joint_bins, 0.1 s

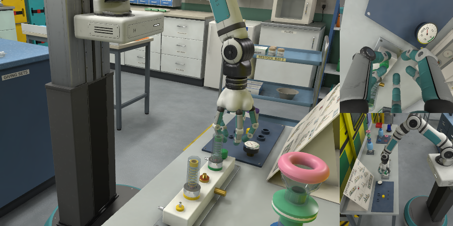R joints 19 51 102 0 22 9, 569 -177 93, 8 -3 -100, 88 -47 8, 45, tips 0 -31 146, 28 -9 146, 17 25 147, -18 25 147, -29 -10 146. Torso joints 814. Base. Camera 720 -1065 515, -35 86 -38, 92 39 4

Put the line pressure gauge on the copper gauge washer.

120 127 129 120 124 154 99 128 128 128 128 128 128 128 128 128 128 128 128 128 128 128 128 128 128 128
